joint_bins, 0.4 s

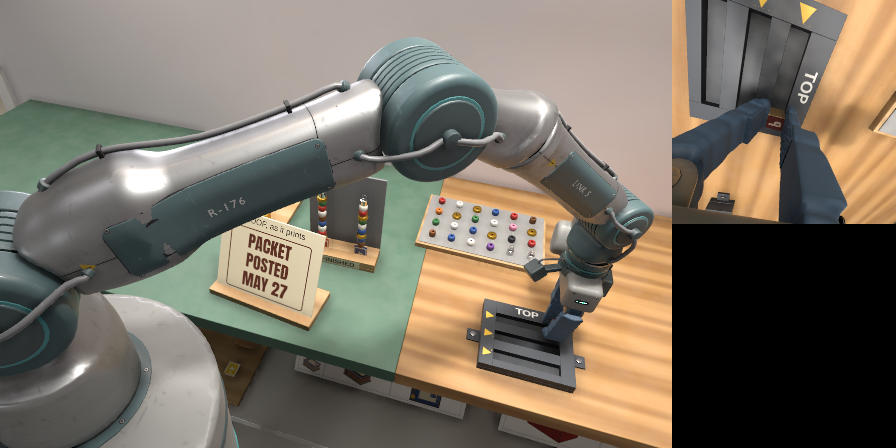R joints 71 69 60 2 51 35, 274 -676 30, 3 0 -100, 96 -29 3, 19. Torso joints 294. Base. Camera -249 -298 686, 76 0 -65, 2 -100 2

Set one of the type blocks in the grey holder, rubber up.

128 128 128 128 129 128 97 128 128 128 128
